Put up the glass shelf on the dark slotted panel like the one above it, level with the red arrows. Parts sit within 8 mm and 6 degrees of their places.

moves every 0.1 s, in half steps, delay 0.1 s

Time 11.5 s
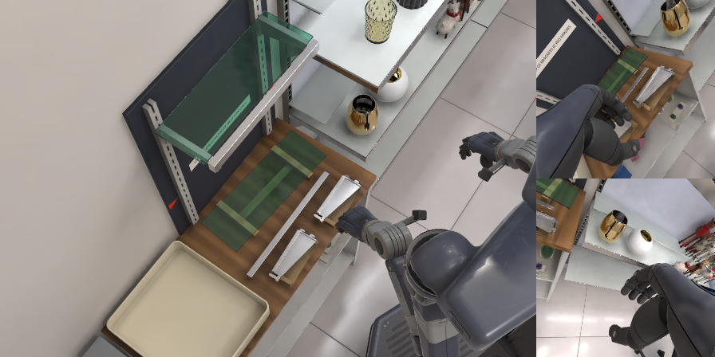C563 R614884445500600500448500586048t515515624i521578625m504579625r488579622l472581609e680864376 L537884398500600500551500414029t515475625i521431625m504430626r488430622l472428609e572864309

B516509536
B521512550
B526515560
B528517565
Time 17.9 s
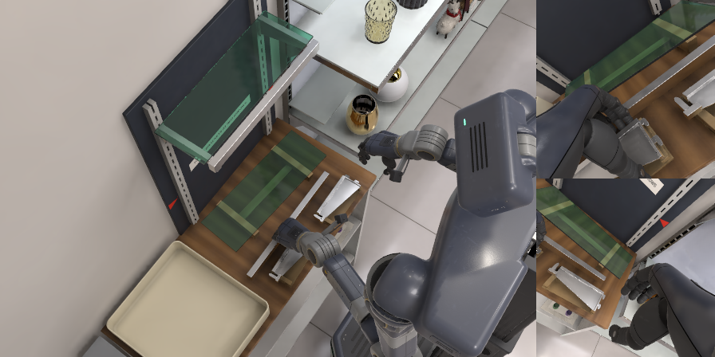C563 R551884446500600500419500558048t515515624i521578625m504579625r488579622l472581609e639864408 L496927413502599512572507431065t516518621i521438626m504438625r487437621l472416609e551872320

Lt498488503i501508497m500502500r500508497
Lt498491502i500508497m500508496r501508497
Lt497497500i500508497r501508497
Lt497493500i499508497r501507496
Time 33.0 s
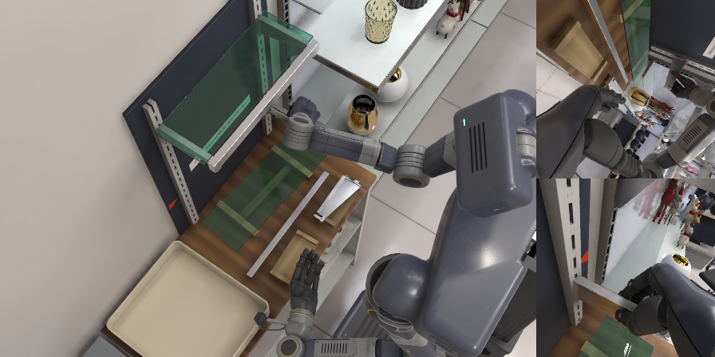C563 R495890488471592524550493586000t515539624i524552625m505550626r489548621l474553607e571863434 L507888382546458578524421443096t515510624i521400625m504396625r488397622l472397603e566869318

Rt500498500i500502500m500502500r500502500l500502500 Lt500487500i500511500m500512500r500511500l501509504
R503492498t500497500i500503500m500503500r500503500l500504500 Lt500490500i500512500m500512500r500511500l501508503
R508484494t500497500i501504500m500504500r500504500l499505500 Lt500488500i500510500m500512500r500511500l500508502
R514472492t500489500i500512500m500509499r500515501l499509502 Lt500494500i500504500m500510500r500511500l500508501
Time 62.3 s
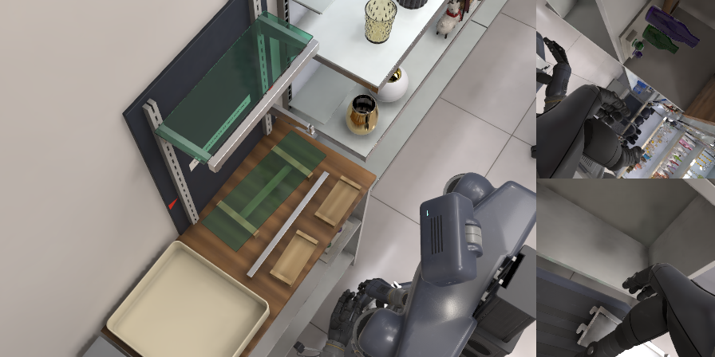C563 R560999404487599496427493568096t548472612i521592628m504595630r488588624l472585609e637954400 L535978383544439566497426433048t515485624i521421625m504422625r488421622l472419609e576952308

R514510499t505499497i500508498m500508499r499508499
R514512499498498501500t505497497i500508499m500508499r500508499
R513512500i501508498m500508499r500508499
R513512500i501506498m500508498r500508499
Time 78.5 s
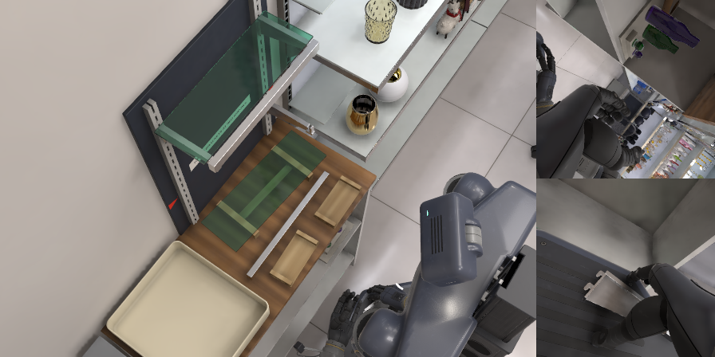C563 R572999400487599493428496569096t530500626i521607624m504622623r486618618l471605602e637955405 L535978383544439566497426433048t515485624i521421625m504422625r488421622l472419609e576952308

Rt487506501m500489503r500490504
Rt487508501m500491502r501493502
Rt488511501m500494501r501495501
Rt490514500m500495500r500496500
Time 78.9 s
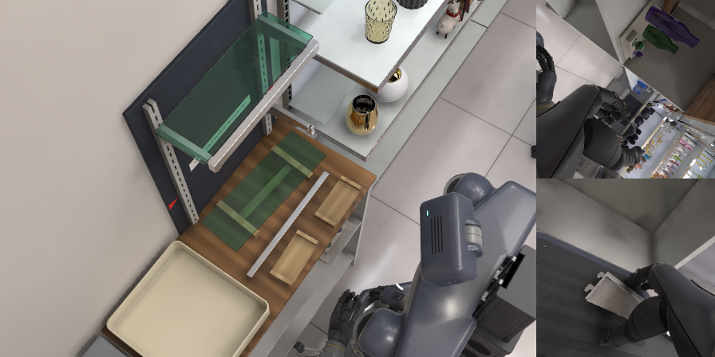C563 R572999399487599492428496569087t522503627i521601625m504608627r487607622l471605602e637955404 L535979383544439565497426433048t515485624i521421625m504422625r488421622l472419609e576952308

Rt492514500m500496500r500496500
Rt493514500m500496500r500496500
Rt495515499m500497500r500496500
Rt497493498m500497500r500497500l499503498
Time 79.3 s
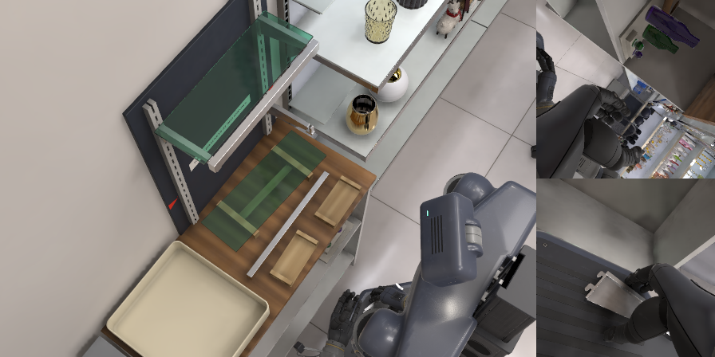C563 R572999399488599492428497569079t518509627i521601625m504604627r487602622l471605602e638955404 L535979383544439565497426433048t515485624i521421625m504422625r488421622l472419609e576952308

Rt497502498m500496500r500495500
Rt497518499m500496500r500495500
Rt497522499m500497499r500495500
Rm500497499r500496500
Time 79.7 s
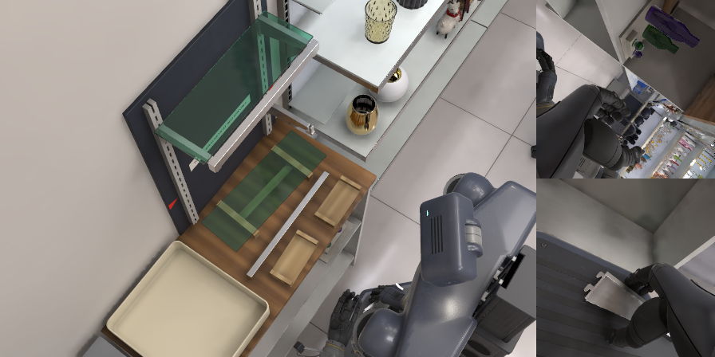C563 R572999399488599492428497569075t517510626i521601625m504599627r487596622l471606601e638955404 L535979383544439565497426433048t515485624i521421625m504422625r488421622l472419609e576952308

Rm500497499r500497499
hold
Rt499511498r500498499
Rr501497500
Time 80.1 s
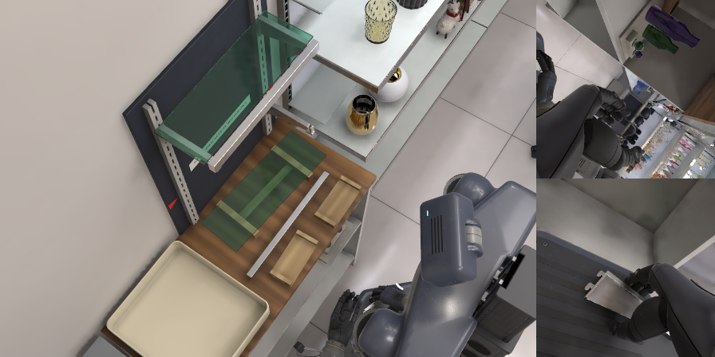C563 R573999399488599492428497569062t516521626i521601625m504596626r487592621l471606601e638955404 L535979383544439565497426433048t515485624i521421625m504422625r488421622l472419609e576952308

Rr501497500
Rr501497501
hold
Rr500499501
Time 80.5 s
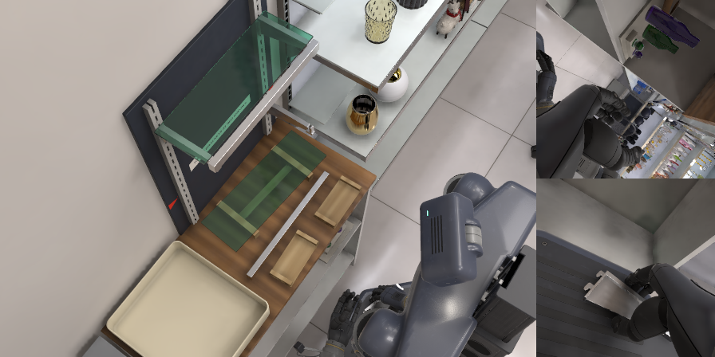C563 R573999400488599493428496569056t516527625i521601625m504595626r488590622l471607601e638955404 L535978383544439565497426433048t515485624i521421625m504422625r488421622l472419609e576952308

Rr499500500
R498504501500500500500r498501500
R497504502496500498500r498502499
R498502504495500496500r500501499
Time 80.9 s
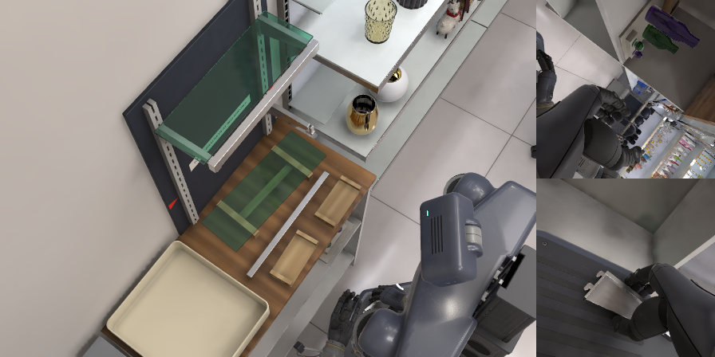C563 R572999400489599491428498569054t515529625i521601625m504595626r486591622l471607601e638955404 L535978383544439565497426433048t515485624i521421625m504422625r488421622l472419609e576952308

R500502503496498498500
Rr501500500
R500502500499500498500t500503499
Rt500502500
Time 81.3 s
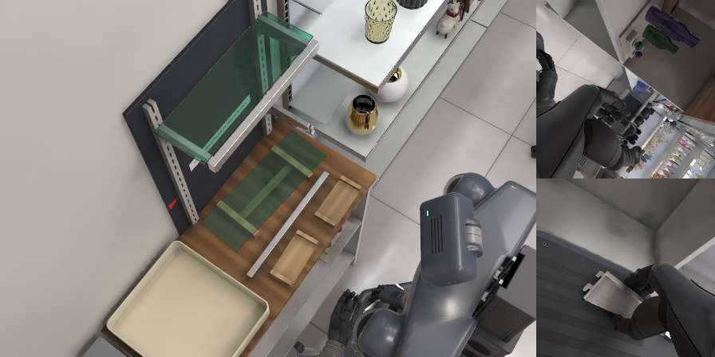C563 R572999400490599490427499569052t515531624i521601625m504594625r487592621l471607601e638954404 L535978383544439566497426433048t515485624i521421625m504422625r488421622l472419609e576952308

Rt500503499
Rt501486501i500501499m500493500r500493500
Rt503485501i500492502m500491500r499490500
Rt501490500i501489502m499492501r498492501
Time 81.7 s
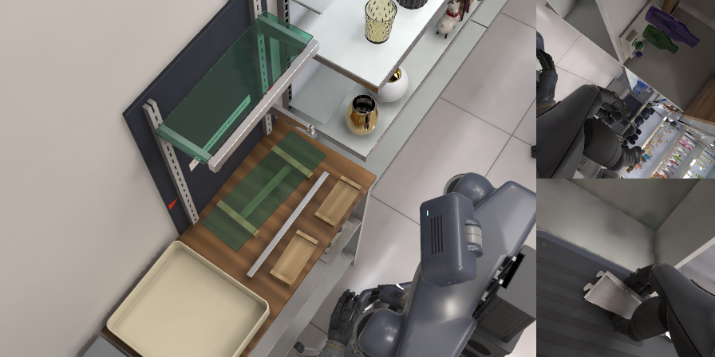C563 R572999400490599490427499569058t516522625i521600626m504590625r487586621l471607601e638954404 L535978383544439566497426433048t515485624i521421625m504422625r488421622l472419609e576952308

Rt499515499i501489502m499494501r501501500
Rt498520497i500489501m499494501r501504500
Rt500522495i500489501m500493501r501497500
Rt500522494r499492500
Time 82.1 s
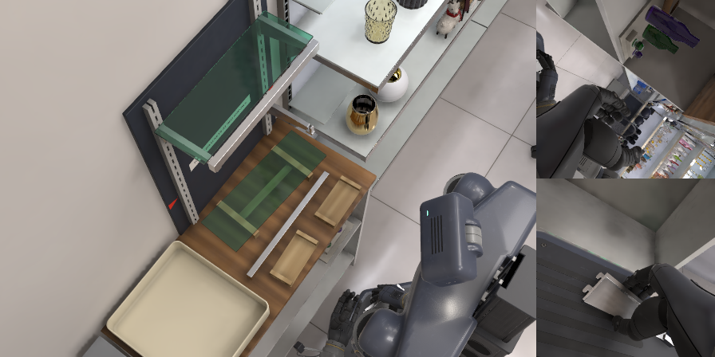C563 R572999400490599490427499569044t515530624i522590627m503588626r487586622l471607601e638954404 L535978383544439566497426433048t515485624i521421625m504422625r488421622l472419609e576952308

Rt499522493m500492500r499493501
Rt498520494m500491500r498493501
Rt498517494m500491499r498493501
Rt496510496m500490498r498491500
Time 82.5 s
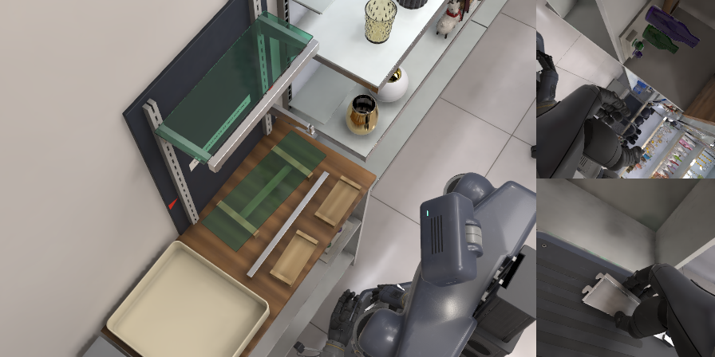C563 R572999400490599489427500569038t515535623i522590628m503586627r485583623l470607601e639954403 L535979383544439565497426433048t515485624i521421625m504422625r488421622l472419609e576952308

hold
Rt496511496m501491499r500493499
hold
R506506498
R506504498
R506500498
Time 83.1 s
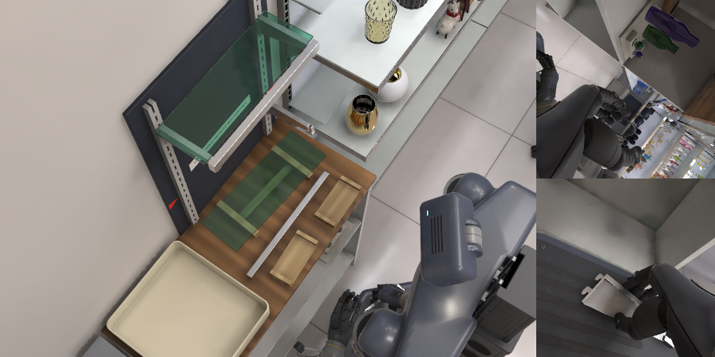C563 R572999400490599489427500569038t515534623i522588628m503585627r484581623l470607601e639954403 L535979383544439565497426433048t515485624i521421625m504422625r488421622l472419609e576952308

R506494498e508498504
R502488499
R500484500
R500480500t504510497i500494500
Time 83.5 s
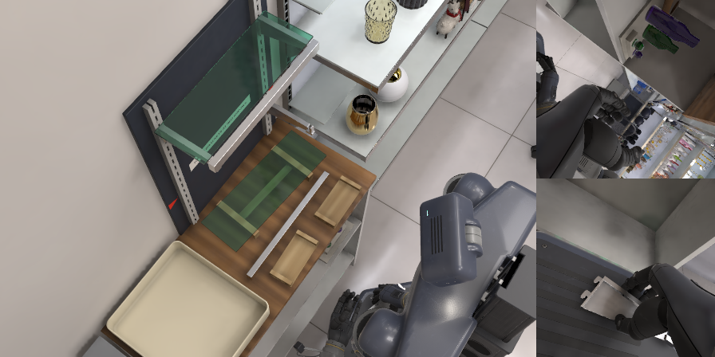C563 R572999400490599489427500569037t512532624i522586628m503583627r484580623l470607601e641953403 L535978383544439566497426433048t515485624i521421625m504422625r488421622l472419609e576952308

R500478500t505510497i500493500
R498482501t505510497i500492500
R500490500t502511497r499497500
R498494501t499511497i500493500m500495499
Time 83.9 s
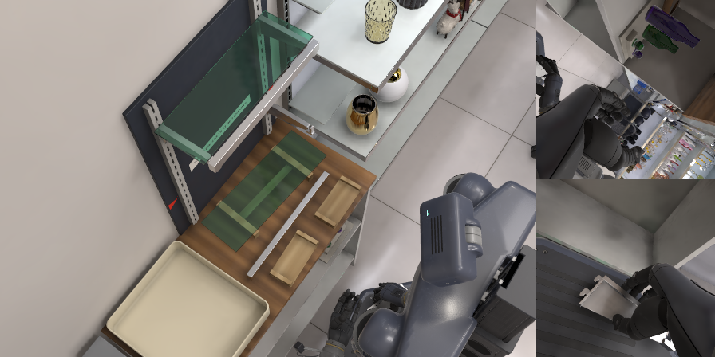C563 R572999400490599489427500569037t517531624i522585628m504581627r484577623l470607601e644951401 L535978383544439565497426433048t515485624i521421625m504422625r488421622l472419609e576952308

Rt496512496r499497500
hold
R502500499
Rt501512496m500495499r500496500
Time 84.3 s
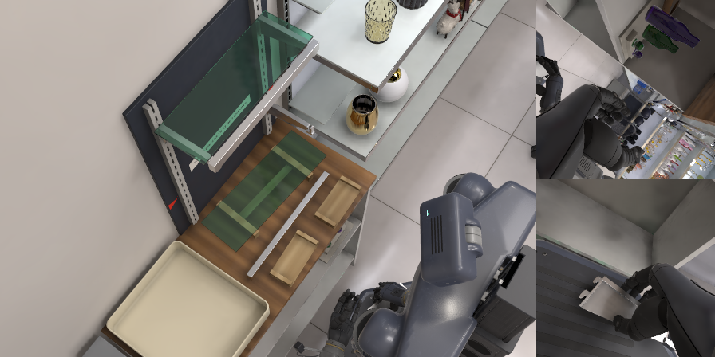C563 R572999400490599489427500569037t514530624i523583628m504581626r483577623l469607601e644951401 L535978383544439566497426433048t515485624i521421625m504422625r488421622l472419609e576952308

R500496500i500493500m500494499 L501496502
R500490500t502512497i500492500m500493499r499495499e500490500 L501490502e500488500
R500482500r499494499e497482502 L500482500e500480500
R500476500m500493499e498476504 L500476500e500474500
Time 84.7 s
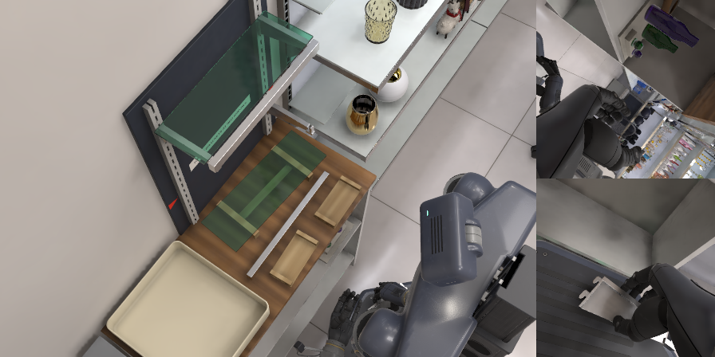C563 R572999400490599489427500569037t515529625i523583628m503579626r483575623l469607601e644948401 L535977383544439566497426433048t515485624i521421625m504422625r488421622l472419609e576950308

R500470500t499514496e500470500 L500472500e500470500
R500462500e500462497 L500464500e500464500
R500456500e503458498 L500458500e502458499
R500452500e505454496 L500452500e503456498
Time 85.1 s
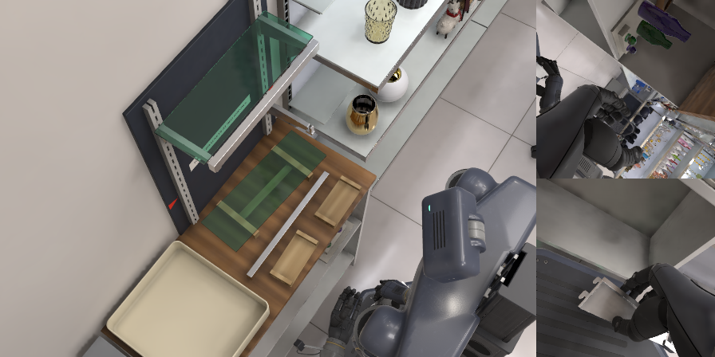C563 R572999400490599489427500569037t515528625i523582628m503578626r483574623l469607601e644940401 L535969383544439566497426433048t515485624i521421625m504422625r488421622l472419609e576942308

R500450500e508454494 L500450500e503456498
R500456500e503458498 L502456499e503458500
R500460500e500460500 L500462500e501460502
R498458501e502460499 L500460500e500460500
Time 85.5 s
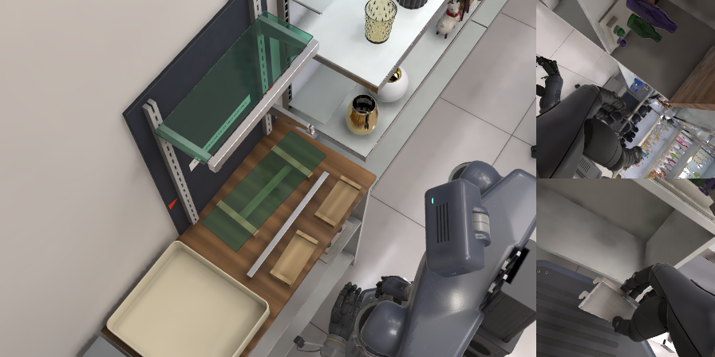C563 R572999400490599489427500569037t515528625i523582628m503578626r483574623l469607601e645931400 L535959383544439566497426433048t515485624i521421625m504422625r488421622l472419609e577932308

R498460501e500462500 L500462500e500462500
R500462500e500462500 L500462500e500462500
R502462499e500462500 L500462500e500462500
R500464500e498462501 L500464500e500462500
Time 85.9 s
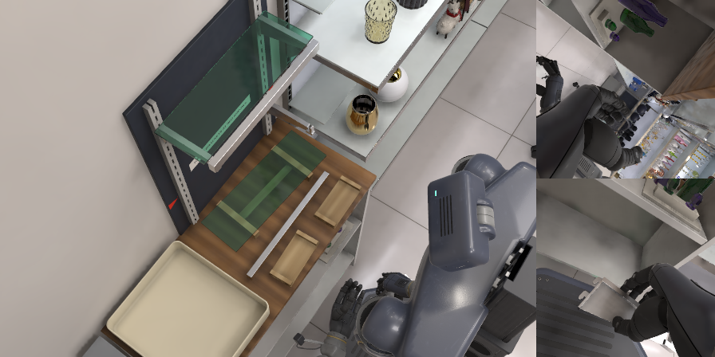C563 R572999400490599489427500569037t515528625i523582628m503578626r483574623l469607601e645924400 L535951383544439566497426433048t515485624i521421625m504422625r488421622l472419609e577926307

R500460500e500460500 L500462500e500460500
R500460500e500460500 L500460500e500460500
R500462500e500460500 L500462500e500460500
R500458500e502460499 L500460500e502460499
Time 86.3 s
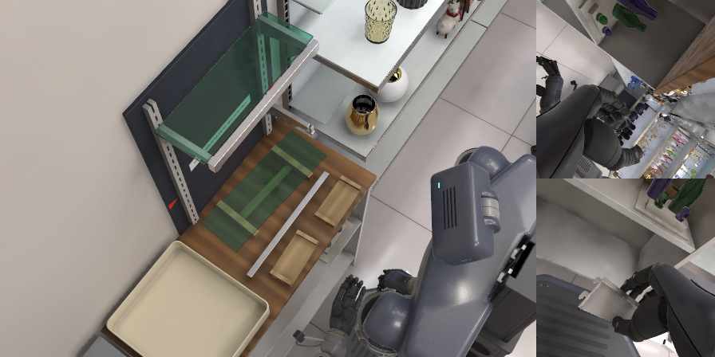C563 R572999400490599489427500569037t515528625i523582628m503578626r483574623l469607601e645913400 L535941383544439566497426433048t515485624i521421625m504422625r488421622l472419609e577915307

R500458500e502460499 L500458500e502460499
R500460500e500460500 L500460500e500460500
R500462500e498460501 L500462500e500460500
R500458500e500460500 L500460500e500460500
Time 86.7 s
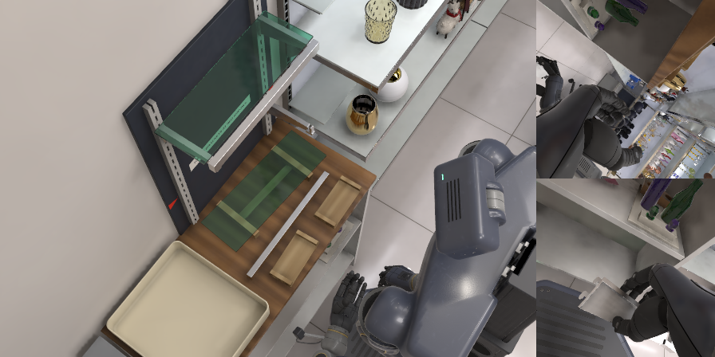C563 R572999400490599489427500569037t515528625i523582628m503578626r483574623l469607601e645904400 L535932383544439566497426433048t515485624i521421625m504422625r488421622l472419609e577906307

R500458500e502460499 L500460500e500460500
R501462502e500460500 L500462500e500460500
R501460502e500460500 L500460500e500460500
R500460500e500460500 L501460502e500460500
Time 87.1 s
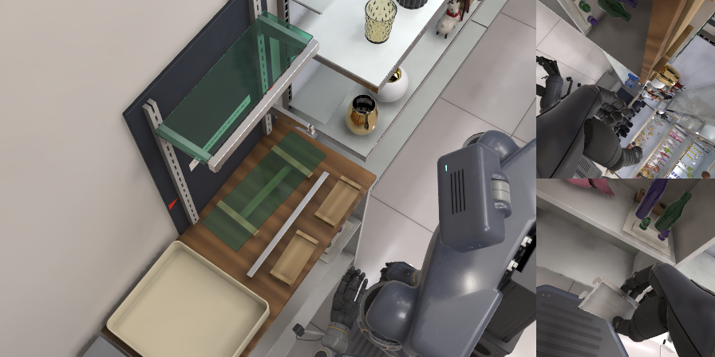C563 R572999400490599489427500569037t515528625i523582628m503578626r483574623l469607601e645895400 L535924383544439566497426433048t515485624i521421625m504422625r488421622l472419609e577897307

R500462500e498462501 L501462502e500460500
R500460500e500460500 L500460500e500460500
R500458500e502458499 L500458500e500460500
R500458500e502460499 L500460500e500460500
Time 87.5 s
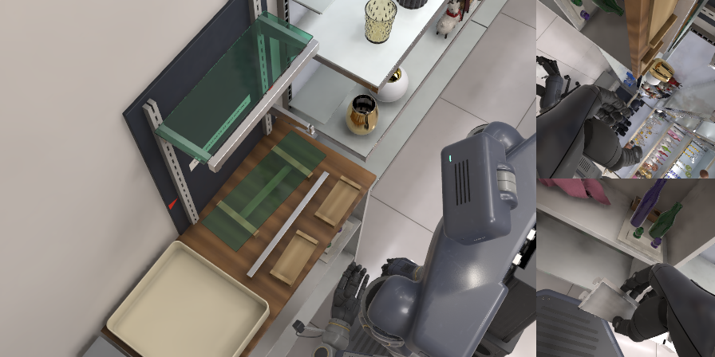C563 R572998400490599489427500569037t515528625i523582628m503578626r483574623l469607601e645886400 L535914383544439566497426433048t515485624i521421625m504422625r488421622l472419609e577888307

R500460500e500460500 L500462500e500460500
R500462500e498460501 L500462500e500460500
R500460500e500460500 L500460500e500460500
R500460500e502460499 L500460500e501460502
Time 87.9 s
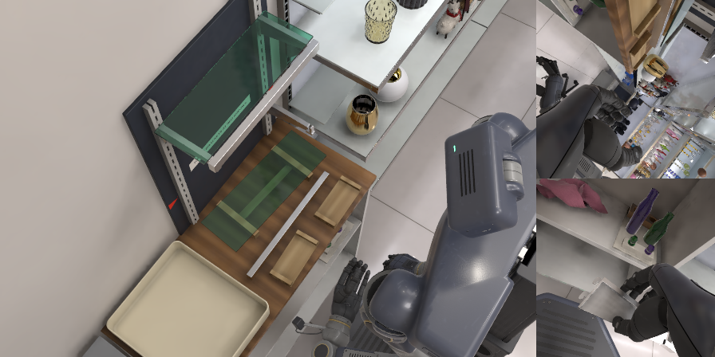C563 R572989400490599489427500569037t515528625i523582628m503578626r483574623l469607601e645877400 L535906383544439566497426433048t515485624i521421625m504422625r488421622l472419609e576879307

R500458500e502460499 L500458500e503460500
R500458500e502460499 L500460500e502460499
R500462500e498462501 L500464500e500460500
R500464500e497462502 L500464500e498460501
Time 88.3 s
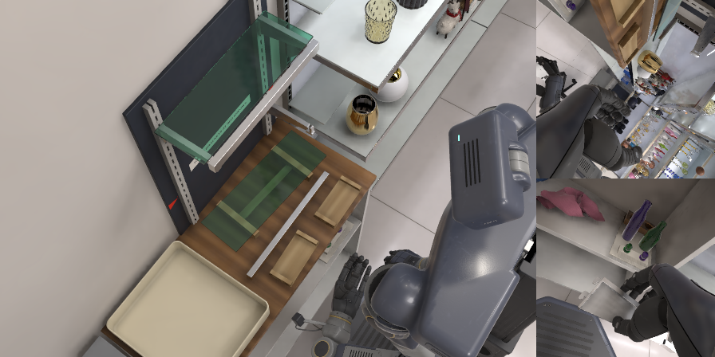C563 R572980400490599489427500569037t515528625i523582628m503578626r483574623l469607601e645868400 L535897383544439566497426433048t515485624i521421625m504422625r488421622l472419609e576870308

R500466500e495462504 L500464500e498460501
R500470500e494466505 L500470500e497462502
R500476500e496474505 L500478500e498472501
R500484500e500484503 L500486500e500484500
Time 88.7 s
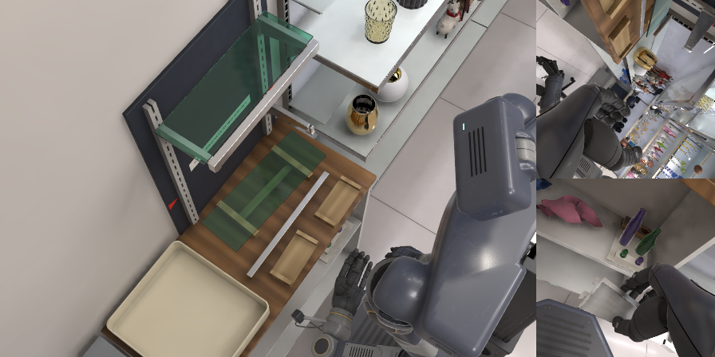C563 R572973400490599489427500569037t515528625i523582628m503578626r483574623l469607601e644861401 L535890383544439566497426433048t515485624i521421625m504422625r488421622l472419609e576862308

R502492499e502492499 L500492500
hold
hold
R501498502
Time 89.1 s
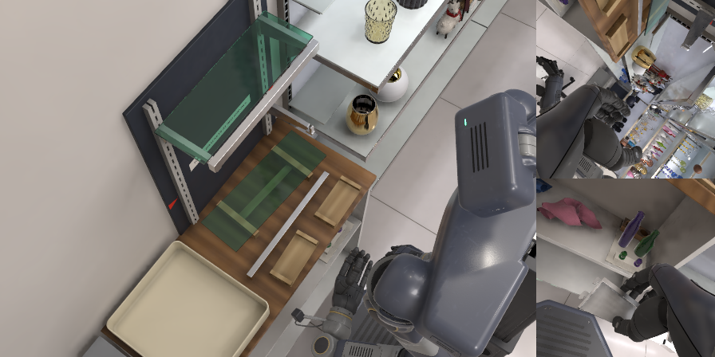C563 R572971400490599489427500569037t515528625i523582628m503578626r483574623l469607601e644860401 L535888383544439565497426433048t515485624i521421625m504422625r488421622l472419609e576862308

hold
R500498500
hold
R500498500497502500500
R500500500493504500500
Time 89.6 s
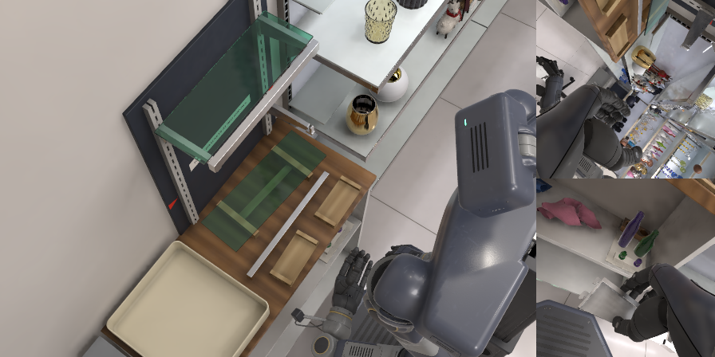C563 R572971400490599489427500569037t515528625i523582628m503578626r483574623l469607601e644860401 L535888383544439566497426433048t515485624i521421625m504422625r488421622l472419609e576862308

R497500500490506503500
R497498500485508504500
R496496501482510503500
R496496501477512502500
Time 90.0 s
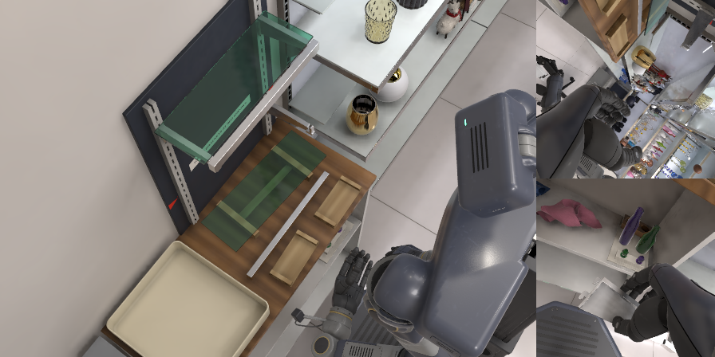C563 R572971399488597480431506572037t515528625i523582628m503578626r483574623l469607601e645860401 L535888383544439566497426433048t515485624i521421625m504422625r488421622l472419609e576862308

R496496501471514505500
R496492501468518507500
R497490502465518507500
R498488504463518508500
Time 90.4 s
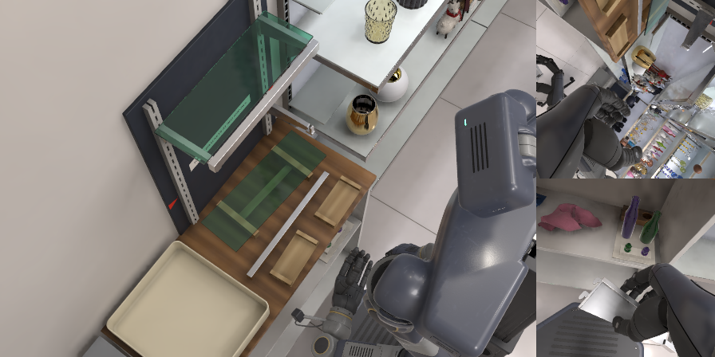C563 R570970399480590460440521577037t515528625i523582628m503578626r483574623l469607601e646859402 L535888383544439566497426433048t515485624i521421625m504422625r488421622l472419609e576862308

R501484504462518506500e510496500
R504482505460518507500e509494496
R508478504459518509500e510494503
R505470504457518513500e510492507
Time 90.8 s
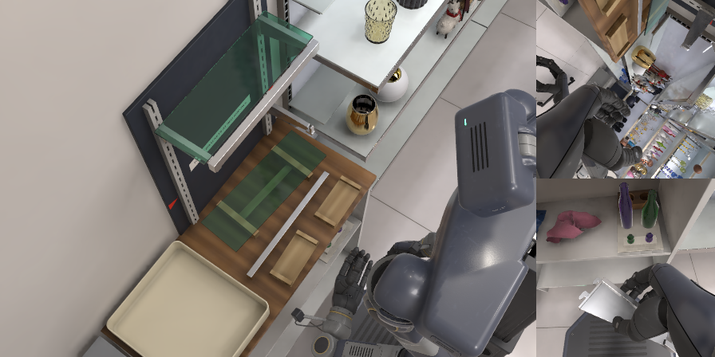C563 R570966399468573439449541575037t515528625i523582628m503578626r483574623l469607601e648858402 L535888383544439566497426433048t515485624i521421625m504422625r488421622l472419609e576862308

R508464504456516511500e510494507
R505458504454516512500e512494506
R502450503454516515500e510494507
R496442505453514518500
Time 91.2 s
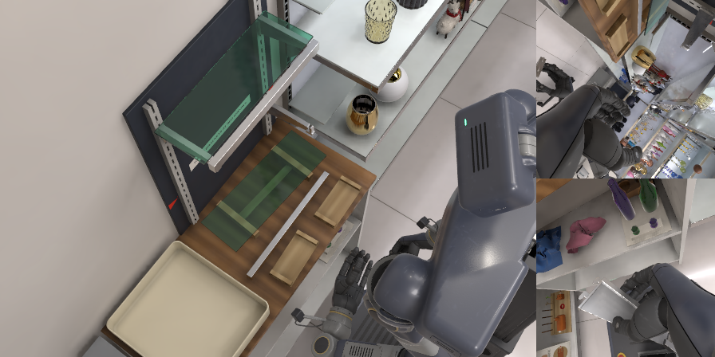C563 R571956399453544424453561564037t514528625i523582628m503578626r483574623l469607601e651856404 L535888383544439566497426433048t515485624i521421625m504422625r488421622l472419609e576862308

R492434506453512521500
R485428506452510523500
R477422510454508525500
R468416511453506528500e493508518
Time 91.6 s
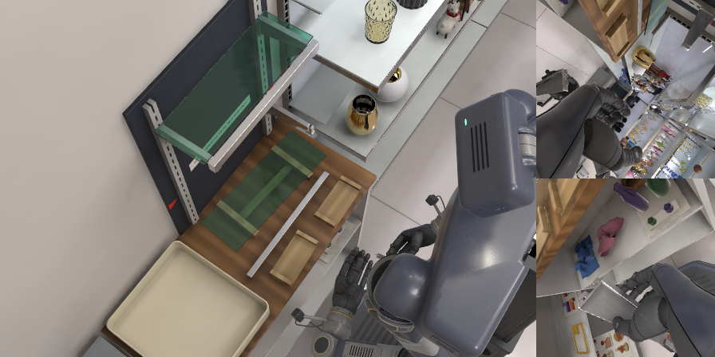C563 R568942400442512419448571547037t514528625i523582628m503578626r483574623l469607601e651856405 L535888383544439566497426433048t515485624i521421625m504422625r488421622l472419609e576862308

R460410510455502529500e487514520
R453408511456498531500e480518517
R448404511457496533500e472522519
R443400511458490534500e461528512
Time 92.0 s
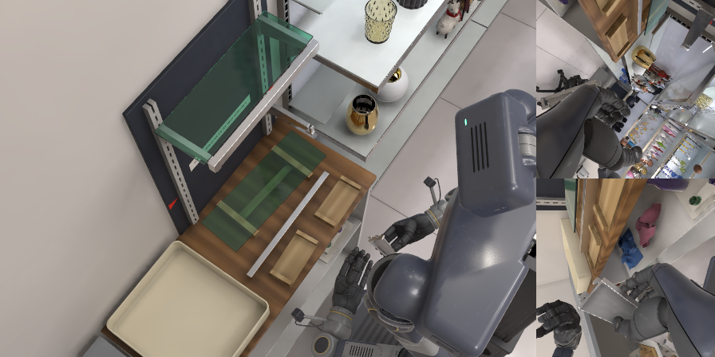C563 R558917404444466425431569520037t514528625i523582628m503578626r483574623l469607601e647860410 L535888383544439566497426433048t515485624i521421625m504422625r488421622l472419609e576862308

R439400509461486535500
R439400506463482533500
R444402502465478529500
R452410499469476526500
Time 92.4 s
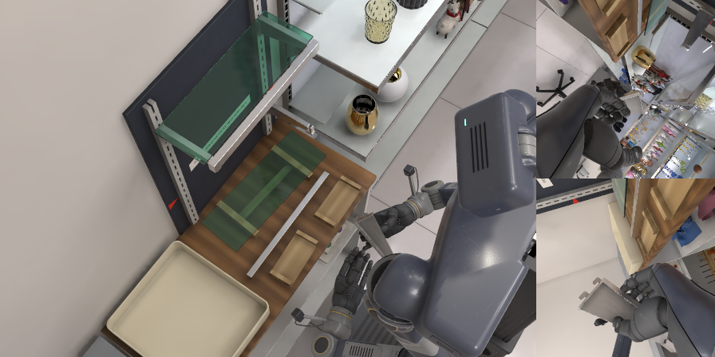C563 R546894406466432435414551492037t514528625i523582628m503578626r483574623l469607601e636866412 L535888383544439566497426433048t515485624i521421625m504422625r488421622l472419609e576862308

R459422496474478522500
R468436494479480518500
R478450494484484515500
R485464496490488510500
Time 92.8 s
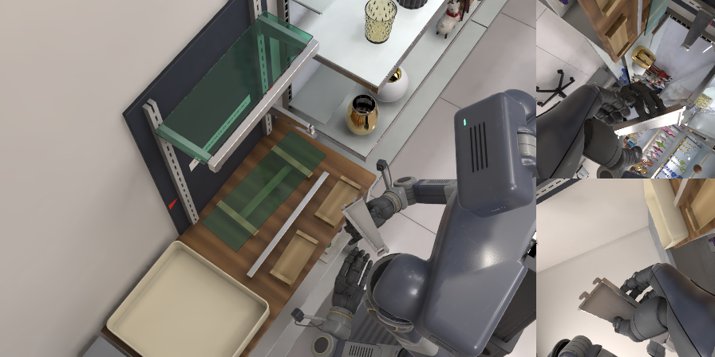C563 R538877406488417445411533469037t514528625i523582628m503578626r483574623l469607601e627870414 L535888383544439566497426433048t515485624i521421625m504422625r488421622l472419609e576862308

R493476498492492506500
R497488500495496504500
R499496498
hold
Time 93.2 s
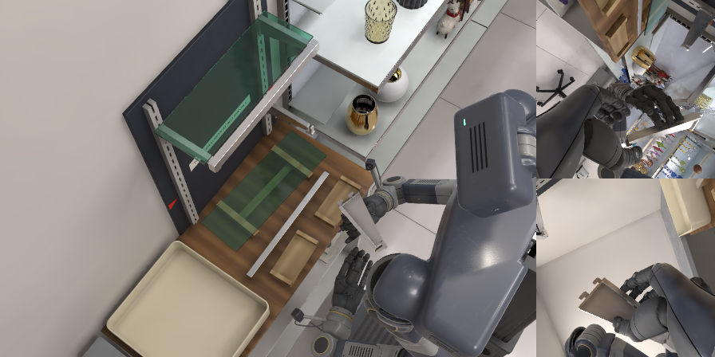C563 R536872406495414449411527463037t514528625i523582628m503578626r483574623l469607601e624871414 L535888383544439566497426433048t515485624i521421625m504422625r488421622l472419609e576862308

R502498499
hold
L505496504t500495500i500505500m500505500r500505500l500506500
L508492511501498502500
L514486519502498503500t500495500i500505500m500505500r500505500l500505500
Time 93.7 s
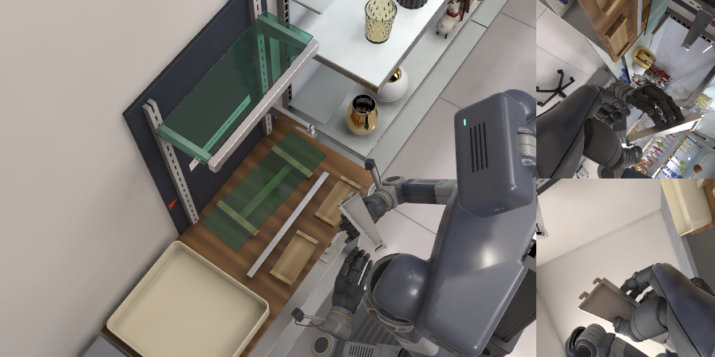C563 R536872406495414449411528463037t514528625i523582628m503578626r483574623l469607601e625871414 L535888383544439565497426433046t515484625i521423625m504423625r488423622l472421609e576862308

L519482528505498504500t500496500i500505500m500505500r500506500l500506500
L521478532t500496500i500505500m500505500r500506500
L522474529501498502500t499496500i500505500m500505500r500506500l500505500
L521474527t499495500i500505500m500505500r500506500l500505500
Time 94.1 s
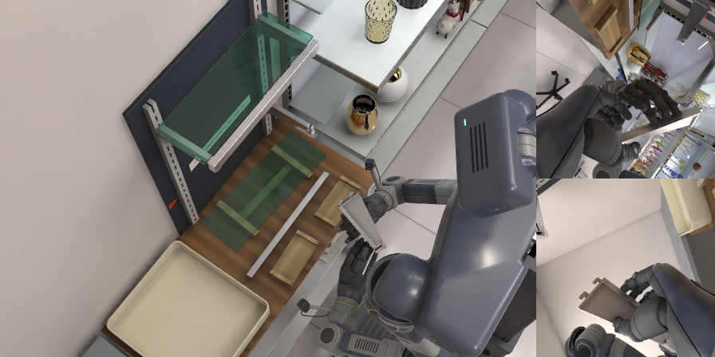C563 R536872406495414449411528463037t514528625i523582628m503578626r483574623l469607601e625870414 L540883390545438564499428431031t516477625i521430625m504431625r488431622l472430609e579859307

L518476524t500495500i500505500m500505500r500506500l500505500
L513482518t500495500i500505500m500505500r500506500l500505500
L507490510t500495500i500505500m500505500r500506500l500505500
L505496504t500495500i500505500m500505500r500506500l500505500
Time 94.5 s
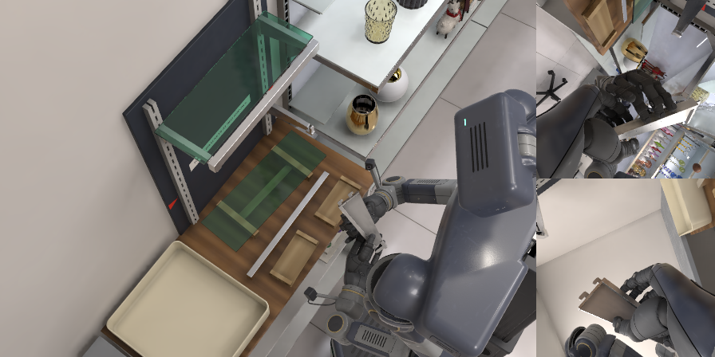C563 R536872406495414449411528463037t514528625i523582628m503578626r483574623l469607601e625870414 L543879395545438565500428431021t515472625i521436625m504436625r488438622l472435609e581858306

L503498500t500495500i500505500m500505500r500506500l501505500
Lt500495500i500506500m500505500r500506500l501505500
Lt500495500i500506500m500505500r500506499l500505500
Lt500494500i500506500m500505500l500505500
